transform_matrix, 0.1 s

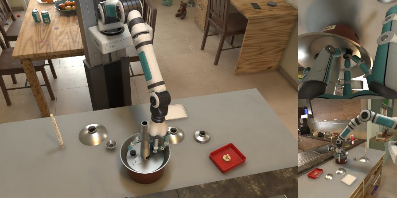R 740 -130 111, 15 -19 -97, 99 9 14, 26, tips 0 -20 147, 113 -37 129, 13 17 147, -12 17 147, -112 -37 129. Base. Camera 1384 -542 1096, -64 38 -67, 51 86 0
matrix: -0.060 0.986 0.155 0.740 0.977 0.090 -0.193 -0.130 -0.205 0.140 -0.969 0.111; gripper: 0.026; thumb: 0.000 -0.020 0.147; index: 0.113 -0.037 0.129; middle: 0.013 0.017 0.147; ring: -0.012 0.017 0.147; little: -0.112 -0.037 0.129
base: 0.000 0.000 0.000

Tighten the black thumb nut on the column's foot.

matrix: -0.053 0.988 0.145 0.740 0.978 0.081 -0.191 -0.129 -0.201 0.131 -0.971 0.110; gripper: 0.009; thumb: 0.000 -0.017 0.145; middle: 0.011 0.014 0.145; ring: -0.010 0.013 0.145
